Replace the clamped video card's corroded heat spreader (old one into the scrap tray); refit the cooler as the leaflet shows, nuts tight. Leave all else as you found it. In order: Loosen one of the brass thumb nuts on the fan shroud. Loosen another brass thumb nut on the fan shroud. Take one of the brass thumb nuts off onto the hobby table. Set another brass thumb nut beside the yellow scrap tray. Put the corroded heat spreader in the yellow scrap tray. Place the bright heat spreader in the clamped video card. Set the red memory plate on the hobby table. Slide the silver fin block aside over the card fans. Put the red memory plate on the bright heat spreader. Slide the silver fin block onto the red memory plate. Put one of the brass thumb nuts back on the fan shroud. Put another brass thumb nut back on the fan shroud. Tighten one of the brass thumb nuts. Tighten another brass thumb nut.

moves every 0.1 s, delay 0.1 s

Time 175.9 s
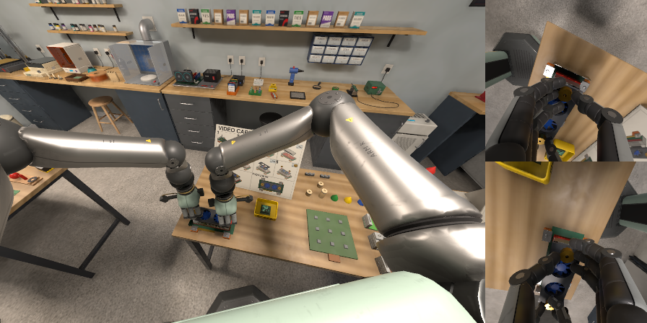C546 R485652323499600497494497400020t500482645i523514645m500519647r477513645e551547332 L452652329499600495507505600019t500517644i523490645m500481647r477491645e400540300 E490546

R501499498500557500500 L501499498501557500500t500497499r500498501
R501499498500558500500 L501498498500558500500t500498500i500497501m500506498r500498501
R500499499500556501500e508513500 L501499498500556500500t500499500r500498501e508495503
R500500499500557500500i500499500r500499500e503504500 L500499498500557500500r500498501e505498502
R500499498500557500500e500499500 L500499498500556500500t500499499i500498500m500505498e502502501
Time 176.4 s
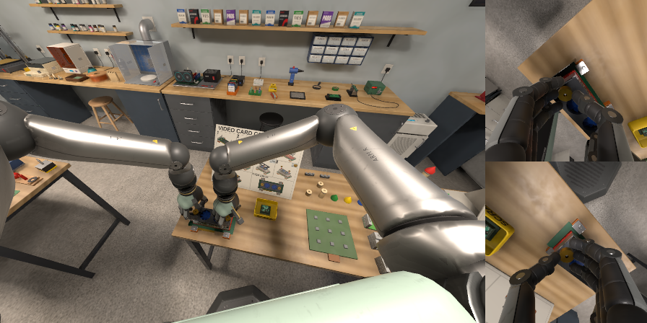C546 R485652323496600498410496457019t500482645i523514645m500519647r477513645e555552332 L451652329495600498591505542020t500519645i523488646m500481647r477488646e404534302 E490546

R500499498501557500500t500506498m500492498 L500499499500556500500r500498500e500501500
R500499498500557500500t500505498i500501500m500493498r500501500e498499500 L500499499501557500500t500499500m500504499e497503499
R500499498500552500500 L500499499501552500500t500496499i500501500m500506499r500500499
R500499498500533500500t500504499 L500499498500533500500t500492497i500502499m500506498r500502499e500499500
R499500497500511500500 L500499499500511500500t500490497i500503499m500507498r500503499
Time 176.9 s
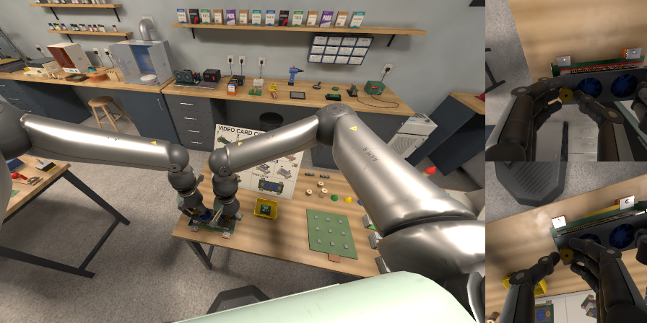C546 R486651323496600502411496546020t500482645i523514645m500519647r477513645e555553332 L452652329495600501588505454020t500519645i523487646m500482647r477487646e404533301 E490546

R500500499500502500500t500506498m500491497 L500500499500502500500t500491497
hold
R500499499500501500500 L500499499500501500500t500494498
R500499499500509500500e499499500 L500499499500509500500
R500500499500517500500 L499499499500517500500t500495498i500499500m500506498r500499500
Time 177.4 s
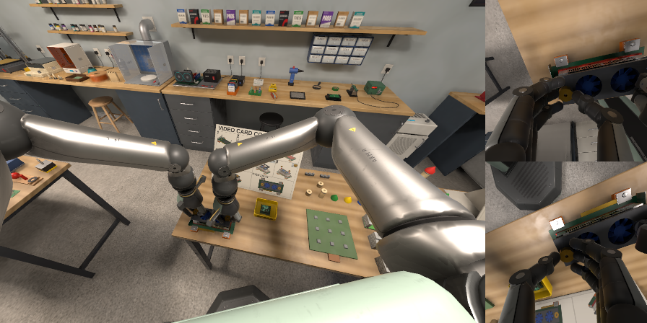C546 R485652323497600502415496552019t500482645i523514645m500519647r477513645e554553332 L452652329495600501585505447019t500518645i523489645m500481647r477490645e404533301 E490546

R500499499500524500500e497497500 L499499499500524500500
R500499499500526500500t500506498i500499500r500499500e496493500 L500499499500526500500t500495499i500499501
R500499499501517500500 L500499499500518500500t500494498
R500499499501507500500 Lt500493498i500501500m500507498r500501500
hold
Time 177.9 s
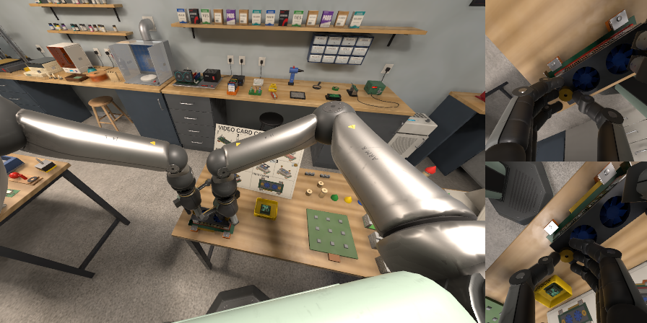C546 R485651323497600503436496577019t500482645i523514645m500519647r477513645e553551332 L452651329496600502564504423020t500519645i523488646m500481647r477489645e404531301 E490546

Lt500494498m500507498
R500499499500499500500t500504499m500494499 Lt500496499i500499500m500505499r500499500
R500499499500495500500t500502500m500498500 L500499499500496500500t500499499i500499500m500502499r500499500
R500500499500489500500t500499500m500501500 L500499499500489500500t500501500m500499500
R500500499500479500500i500501500r500501500e499494500 L500500499500478500500i500499500r500499500
